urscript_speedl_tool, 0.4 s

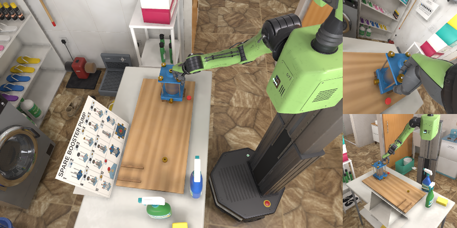R -21 958 824, 0 100 0, -59 0 81, 23, tips 15 22 125, 16 76 126, 6 44 74, -10 40 66. Base. Camera 1169, -6 84 54, 100 7 0

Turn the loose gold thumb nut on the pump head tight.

speedl(in_tool([-0.042, -0.037, 0.000, 0.01, 0.01, 0.03]), a=5)
rq_move(197)
set_thumb([0.000, 0.000, 0.000])
set_index([-0.003, -0.009, 0.000])
set_middle([0.000, 0.000, 0.000])
set_ring([0.000, 0.000, 0.000])
set_base([0.000, 0.000, -0.002])
